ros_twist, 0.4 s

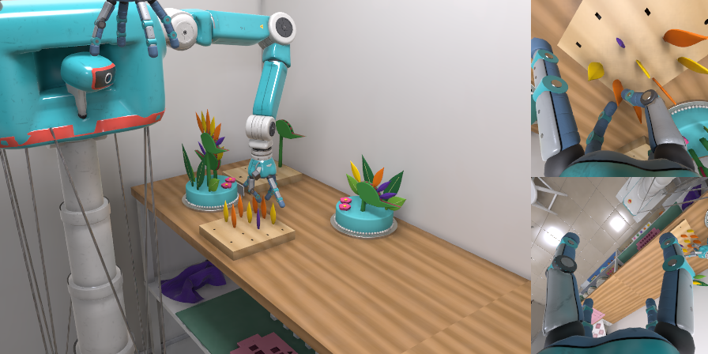R 419 21 604, 0 0 -100, 0 100 0, 126, tips 0 -73 123, 72 0 123, 0 72 123, -72 0 123. L 131 476 95, 0 2 -100, 1 -100 -2, 14, tips 0 13 124, 96 0 109, 0 -14 123, -93 0 111. Base. Camera 1336 -329 738, -77 52 -37, 56 83 -1

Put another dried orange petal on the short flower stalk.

right_twist: {linear: {x: 0.000, y: 0.000, z: 0.000}, angular: {x: 0.00, y: 0.00, z: 0.00}}
right_gripper: {position: 0.126}
right_thumb: {thumb_x: 0.000, thumb_y: 0.000, thumb_z: 0.000}
right_index: {index_x: 0.000, index_y: 0.000, index_z: 0.000}
right_middle: {middle_x: 0.000, middle_y: 0.000, middle_z: 0.000}
right_ring: {ring_x: 0.000, ring_y: 0.000, ring_z: 0.000}
left_twist: {linear: {x: -0.001, y: 0.000, z: -0.008}, angular: {x: 0.00, y: 0.00, z: 0.00}}
left_gripper: {position: 0.000}
left_thumb: {thumb_x: 0.000, thumb_y: -0.017, thumb_z: -0.001}
left_index: {index_x: 0.000, index_y: 0.000, index_z: 0.000}
left_middle: {middle_x: 0.000, middle_y: 0.017, middle_z: 0.000}
left_ring: {ring_x: 0.000, ring_y: 0.000, ring_z: 0.000}
cmd_vel: {linear: {x: 0.000, y: 0.000}, angular: {z: 0.000}}
